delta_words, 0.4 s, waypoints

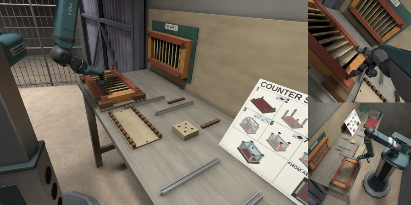R -258 376 803, 12 99 11, 74 -16 66, 0, tips 51 87 90, 16 57 127, 6 44 74. Base. Camera 482, 2 49 87, 100 -3 0

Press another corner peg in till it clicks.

R left 1 down 23 near 1 tipaway 0t479458490i497491497m500500500 B500500500
